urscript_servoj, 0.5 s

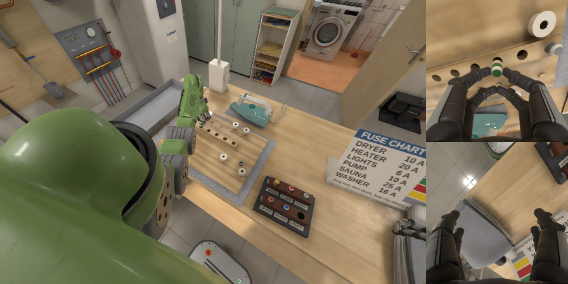R joints 29 -7 88 35 113 156 29, 469 -412 205, 0 1 -100, 58 81 1, 126, tips 18 -74 147, 18 74 147, -18 74 147, -18 -74 147. L joints 33 40 15 45 149 114 6, 601 501 83, 15 -4 -99, 25 97 0, 16, tips 18 16 147, 18 -17 147, -18 -6 143, -18 6 143. Torso joints 815. Base. Head 37 53. Camera 94 46 767, 48 37 -80, 60 -80 0
servoj([0.5137, -0.1232, 1.5349, 0.6120, 1.9784, 2.7265, 0.5123]) # right
rq_move(0) # right
set_thumb([0.018, -0.074, 0.147]) # right
set_index([0.018, 0.074, 0.147]) # right
set_middle([-0.018, 0.074, 0.147]) # right
set_ring([-0.018, -0.074, 0.147]) # right
servoj([0.5767, 0.6932, 0.2633, 0.7837, 2.5963, 1.9961, 0.0975]) # left
rq_move(222) # left
set_thumb([0.018, 0.016, 0.147]) # left
set_index([0.018, -0.017, 0.147]) # left
set_middle([-0.018, -0.006, 0.143]) # left
set_ring([-0.018, 0.006, 0.143]) # left
set_torso([0.815])
set_base([0.000, 0.000, 0.0000])
set_head([0.6481, 0.9199])

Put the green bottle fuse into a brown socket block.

servoj([0.4568, 0.3893, 0.5473, 1.0359, 2.3700, 2.3524, 0.0223]) # left
rq_move(252) # left
set_thumb([0.018, 0.008, 0.144]) # left
set_index([0.018, -0.005, 0.143]) # left
set_middle([-0.018, -0.007, 0.144]) # left
set_ring([-0.018, 0.007, 0.143]) # left
set_base([0.000, 0.000, 0.0002])
set_head([0.6469, 0.9199])
